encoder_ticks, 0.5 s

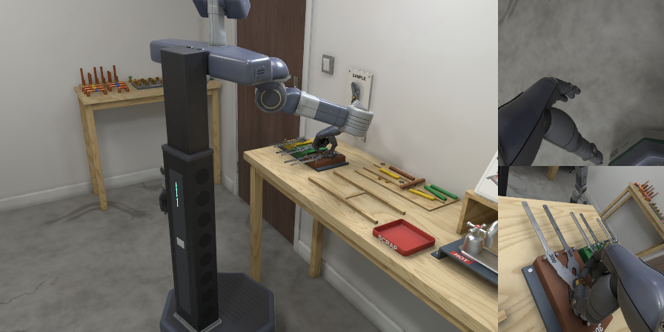R joints 45 74 -96 72 116 -76 -90, 465 -161 897, -1 3 -100, -34 94 4, 3, tips 17 33 106, 18 58 108, 7 44 66, -9 40 58, -21 39 53. L joints 90 11 -5 32 2 -35 -7, 107 469 496, -9 -47 -88, -15 -87 48, 96, tips 15 12 123, 21 -106 124, 4 -106 125, -13 -107 122, -28 -104 102. Torso joints 615. Base. Camera -948 -1185 1612, 63 66 -41, 72 -69 0
2562,2885,953,2863,3367,1181,1021,3,17,33,106,18,58,108,7,44,66,-9,40,58,-21,39,53,3074,2178,1989,2411,2075,1652,1971,96,15,12,123,21,-106,124,4,-106,125,-13,-107,122,-28,-104,102,615,0,0,2048

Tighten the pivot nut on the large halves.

2736,2943,806,3141,3155,1628,1668,0,18,40,103,20,51,104,7,45,63,-10,41,57,-21,40,52,3073,2179,1988,2408,2073,1653,1975,96,15,12,123,21,-106,124,4,-106,125,-13,-107,122,-28,-104,102,615,0,0,2048
